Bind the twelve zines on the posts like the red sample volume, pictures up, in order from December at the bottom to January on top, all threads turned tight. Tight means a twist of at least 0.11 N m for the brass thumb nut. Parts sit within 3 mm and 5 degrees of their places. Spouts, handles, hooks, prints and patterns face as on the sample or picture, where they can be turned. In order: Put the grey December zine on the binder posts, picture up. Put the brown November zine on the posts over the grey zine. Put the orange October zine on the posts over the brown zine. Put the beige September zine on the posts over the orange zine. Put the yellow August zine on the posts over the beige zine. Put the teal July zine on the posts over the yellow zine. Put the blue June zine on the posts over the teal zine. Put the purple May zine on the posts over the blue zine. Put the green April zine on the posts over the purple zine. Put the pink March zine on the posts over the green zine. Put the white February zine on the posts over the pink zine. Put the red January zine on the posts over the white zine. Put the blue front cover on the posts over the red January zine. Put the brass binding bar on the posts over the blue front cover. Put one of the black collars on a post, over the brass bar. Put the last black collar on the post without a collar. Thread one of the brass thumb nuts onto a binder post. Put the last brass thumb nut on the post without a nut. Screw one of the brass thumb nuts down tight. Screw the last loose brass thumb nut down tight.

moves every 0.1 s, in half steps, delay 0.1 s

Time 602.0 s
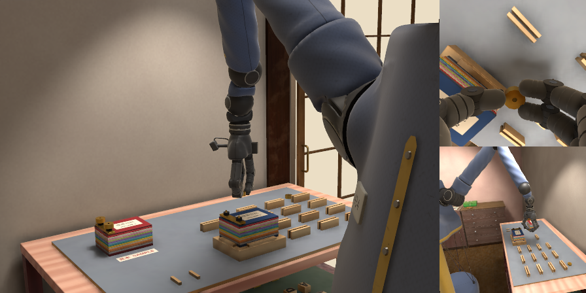C511 R510602612500600500524500597014t500480658i515516660m485517660e510423543

R490484457500486500500e601472520
R488484448501486498500e605476519
R489482445501486498500e601482518
R489482438500484500500e593490517
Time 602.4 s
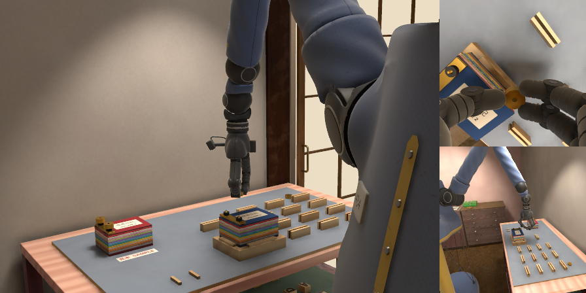C511 R507599601500600500513500599014t500480658i515516660m485517660e532416545

R485484425500482500500e587494516
R483490418500480500500e577502521
R486506433499486498500e561518535
R492516462498492499500e543532546
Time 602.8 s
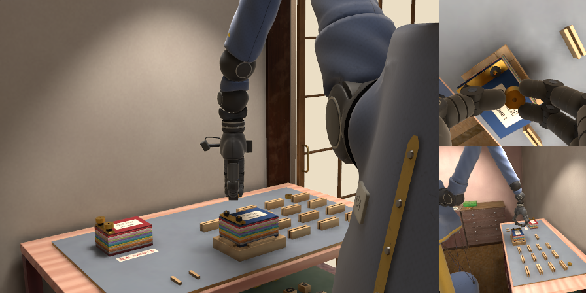C511 R504597586500600501501499600014t500480658i515516660m485517660e549415548

R496516484e532530541
Re525520528
hold
hold
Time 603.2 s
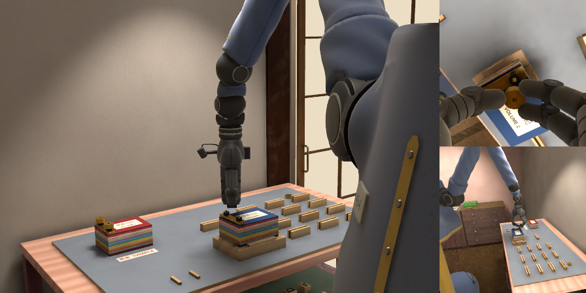C511 R503600585500600500499500600014t500480658i515516660m485517660e555419553

hold
hold
R502498499
hold
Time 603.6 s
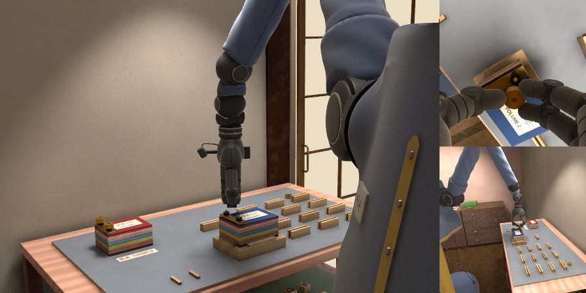C511 R503600585500600500499500600014t500480658i515516660m485517660e555419552

R505496497t500503499m500494496
hold
hold
hold
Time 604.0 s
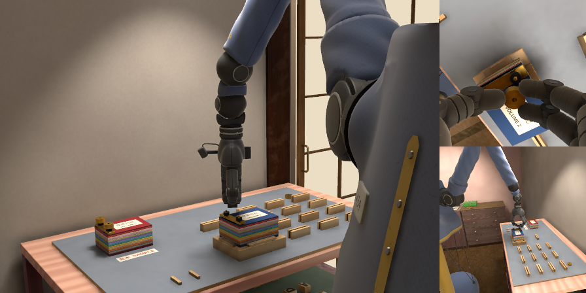C511 R503600584500600500499500600014t500480658i515516659m485517660e555418552

R485502500e512524531
R473506500e522538546
R477508499e513534539
R492506500e500520521
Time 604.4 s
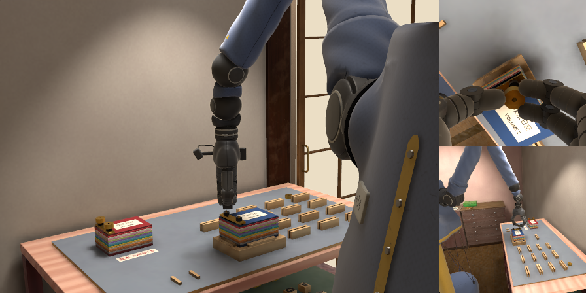C511 R500601585500600499499501600014t500480658i515516659m485517660e558423558

R501502498e494512513
R503502497e495510511
R503502497e495512511
R502504499e495512511
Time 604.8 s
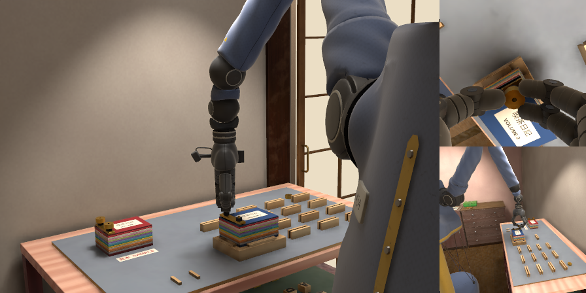C511 R499603585500600500499500600014t500480658i515516659m485517660e558424559

R502504501e495512511
R502502499e495510511
Rt500505498m500495498e495508509
R501498496502506501500
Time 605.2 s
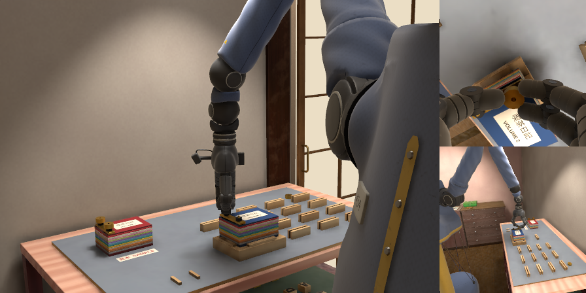C511 R499604585500600500499500600015t500479658i515515659m485517659e557424559

R501498498500540500500
R501498498500578500500
R500498500500598500500
R500498500500602500500
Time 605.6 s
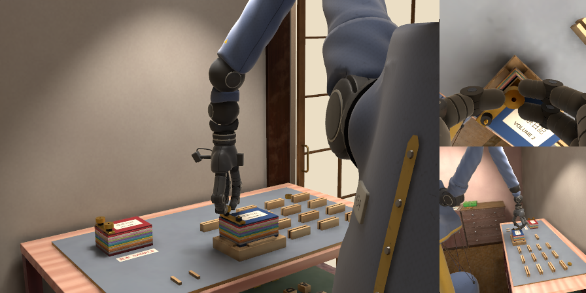C511 R499604585500600501544500590015t500480658i515515659m485517660e561427562

R500498500498604499500
R500498500498602499500
R500498500500602500500
R500498500500602500500
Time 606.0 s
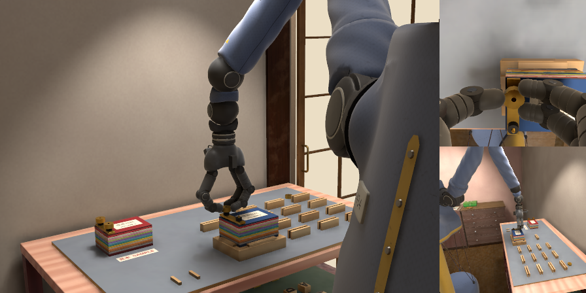C511 R499604585500600500593500536015t500480658i515515659m485518660e566431565

R502498501500602500500
R502498501500602500500e520522518
R502498501500602500500
R502498501500602500500
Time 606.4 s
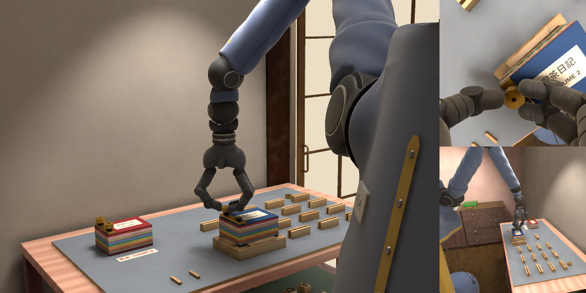C511 R499604586500600500593500463015t500480658i515516659m485518660e571434568

R502498501500602500500
R502498501500602500500
R502498501500602500500
R504498499500602500500e514520515
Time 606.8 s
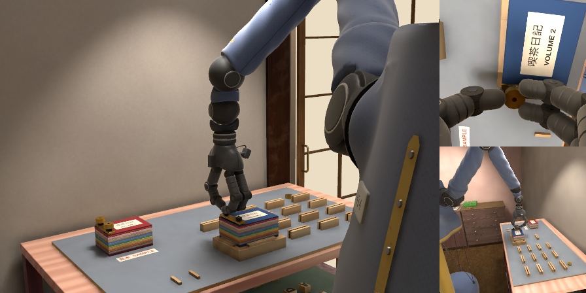C511 R500604586500600499544500410015t500480658i515516659m485518660e577439571

R502498499500602500500
R502498499501602498500
R502498499501600498500
R502498499501598498500
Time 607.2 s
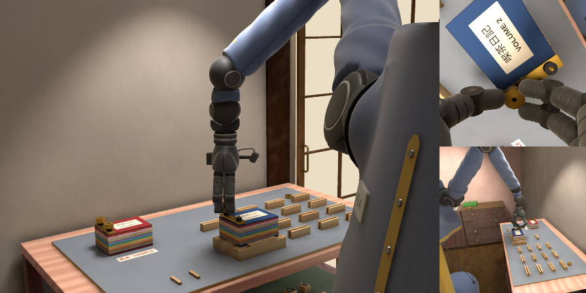C511 R500604586500600500472500404015t500480658i515516659m485518660e580442574

R502498499500598500500
R502498499500598500500
R503498497501598498500
R501498496501598498500
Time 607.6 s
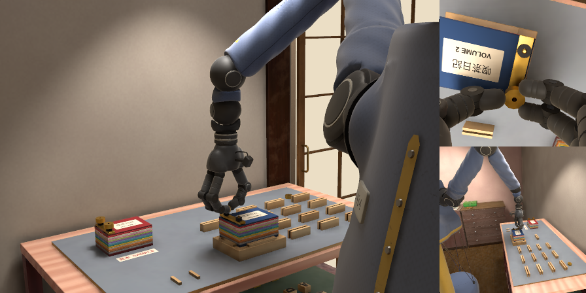C511 R500604585500600500416500446015t500480658i515516659m485518660e584446576

R501498496500598500500
R501496496500596500500
R501496498501596498500
R501498498501598498500
